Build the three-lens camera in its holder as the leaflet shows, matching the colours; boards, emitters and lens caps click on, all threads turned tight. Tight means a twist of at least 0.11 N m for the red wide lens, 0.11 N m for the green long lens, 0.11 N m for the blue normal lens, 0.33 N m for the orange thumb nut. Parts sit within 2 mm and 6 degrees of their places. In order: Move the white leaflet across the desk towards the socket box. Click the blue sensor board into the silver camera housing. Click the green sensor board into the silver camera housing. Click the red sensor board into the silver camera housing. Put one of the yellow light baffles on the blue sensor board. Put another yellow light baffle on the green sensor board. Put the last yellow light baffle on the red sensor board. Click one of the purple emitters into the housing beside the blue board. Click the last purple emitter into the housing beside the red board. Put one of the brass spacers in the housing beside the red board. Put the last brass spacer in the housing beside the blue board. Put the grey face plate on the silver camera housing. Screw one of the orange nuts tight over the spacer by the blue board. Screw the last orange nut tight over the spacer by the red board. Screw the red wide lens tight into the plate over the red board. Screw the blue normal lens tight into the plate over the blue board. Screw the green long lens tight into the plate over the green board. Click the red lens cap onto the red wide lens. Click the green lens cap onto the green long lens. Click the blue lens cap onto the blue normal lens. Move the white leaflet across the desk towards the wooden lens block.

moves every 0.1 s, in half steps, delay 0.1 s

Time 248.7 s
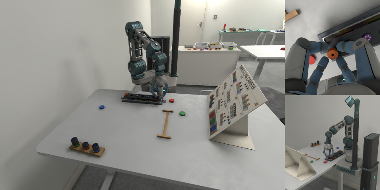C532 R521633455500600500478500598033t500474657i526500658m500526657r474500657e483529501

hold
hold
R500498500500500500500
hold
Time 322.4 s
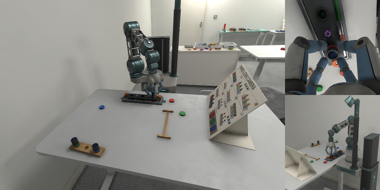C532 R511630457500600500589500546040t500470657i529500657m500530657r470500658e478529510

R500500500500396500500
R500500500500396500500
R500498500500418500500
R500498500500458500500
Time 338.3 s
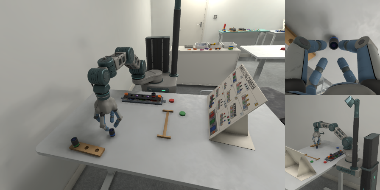C532 R449625376499600497599501487042t500469658i531500657m500531657r469500657e469557448

R500500500503492497500
R502500501501496498500
hold
hold
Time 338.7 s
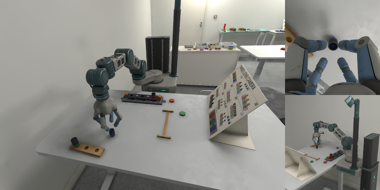C532 R449625377500600500600500493043t500469658i531500657m500531657r469500657e469559446

hold
R500516500
R501534503
R501544503
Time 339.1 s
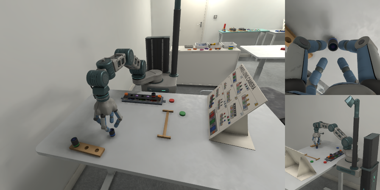C532 R449629377500600500600500493043t500469658i531500657m500531657r469500657e469560446

R500542500
R500532500
R500522500
hold
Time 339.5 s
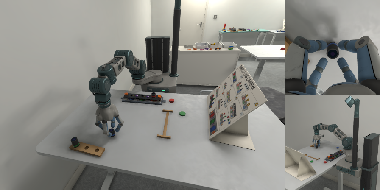C532 R449635377500600500600500493043t500469658i531500657m500531657r469500657e468561446

R500502500
R500500500
hold
Rt500506500i494500500m500495500r505500500
Rt500502500i498500500m500499500r501500500
Rt500507498i490500497m500491497r509500497
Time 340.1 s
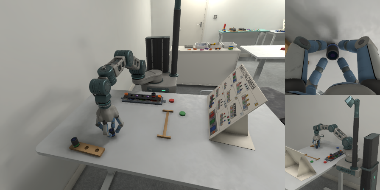C532 R449636377500600499600500493041t500470658i530500658m500530657r470500657e468561446

Rt500506500i495500500m500496500r504500500
Rt500504501
Rt500503501i498500502m500498502r501500502
Rt500499500i496500501m500497501r503500501
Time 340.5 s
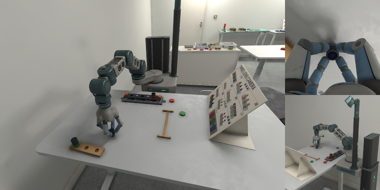C532 R449636377500600499600500493028t500477658i524500657m500524657r476500657e468561446

Rm500496500r504500500
Rt500506497i493500496m500494497r506500497
Rt500512495i486500492m500487493r513500493
Rt500513495i483500491m500484492r516500492
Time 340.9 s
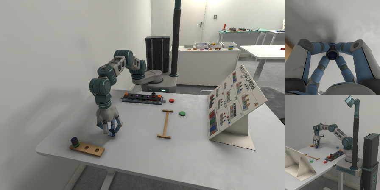C532 R449636377500600499600500493027t500477657i522500658m500523658r477500658e468561446

Ri484500492
R500496500t500510496r514500493
R500480500e497502501
R502464505500498500500
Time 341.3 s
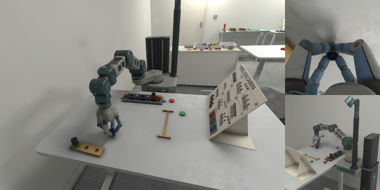C532 R449636377500600499600500493024t500479657i521500657m500522657r478500657e468561446

R507460531500490500500
R514464560502480501500
R518470586502474501500
R522478598500468500500t500512494i483501491m500483491r516501491
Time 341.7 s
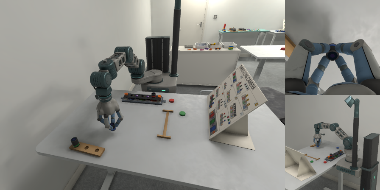C532 R451629383500600500600500500024t500479657i521500657m500522657r478500657e468555453

R522484602501466498500t500513494i481501490m500481490r519501491
R522486602501466498500t500515493i479501489m500479489r520501490
R525486601503466499500i479501489r520501490
R524484603503464499500i479501489
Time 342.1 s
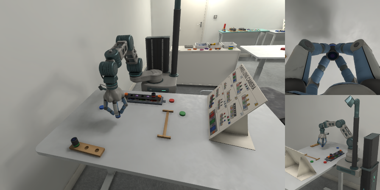C532 R455625404500600499597501524023t500479657i521500657m500522657r478500657e469543474

R524484603503464499500i479501489r520501490
R524484603501466498500
R524486603501466498500i479501489r520501490
R522486602503466499500i479501489r520501490
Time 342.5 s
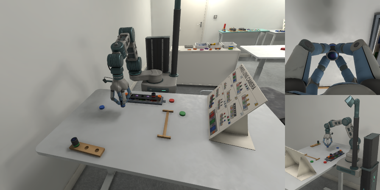C532 R460622426500600499588501548023t500479657i521500657m500522657r478500657e472535495

R522484602503466499500i479501489r520501490
R523484601503466499500i479501489r520501490
R523486596503468499500i479501489r520501490
R520488586503470499500i479502489r520502490
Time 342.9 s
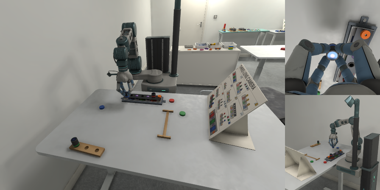C532 R466618451500600499571501571023t500479657i521500657m500522657r478500657e475529521

R516490572503476499500i479502489r520502490
R513492557501480498500i479502489r520502490
R509494536500486500500i479502489r520502490
R504496521502492501500i479502489r520502490
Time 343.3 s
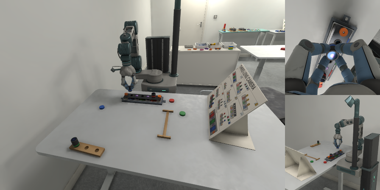C532 R469616465500600499558501582023t500479657i521500657m500522657r478500657e477529535

R502498510t500511495i486502493m500485493r514502493
Ri486502493r514502493
Ri486502493r514502493
Ri486502493r514502494
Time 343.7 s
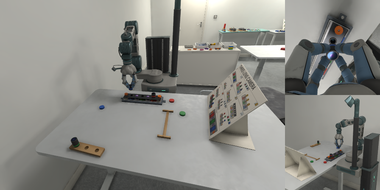C532 R469616467500600500556500583024t500479657i521500657m500522657r478500657e477529536

Ri486502493r514502494
Ri486502493r514502493
Ri486503493r514503493
R500508500500496500500i486503493r514503493
R500516500500490500500i486503493r514503493
R500526500500482500500i486503493r514503493
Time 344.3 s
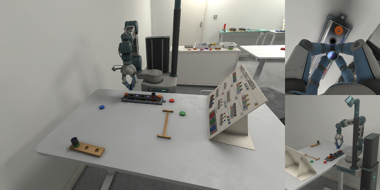C532 R469617467500600500555500584024t500479657i521500657m500522657r478500657e477529535

R500532500500478500500i486503493r514503493
R500532500500480500500i485503493m500484492r515503493
R500528500500482500500t500513494i483503492m500482491r517503492
R499522502500488500500t500515493i480503490m500480489r519503490
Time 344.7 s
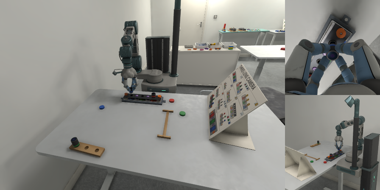C532 R469623467500600500543500590024t500479657i521500657m500522657r478500657e476529533

R499520502498494499500t500513494i483503492m500482491r517503492
R500514500t500512495i485503493m500484492r515503493
R500510500500500500500t500511495i486503493r514503493
Ri486503494r514503494
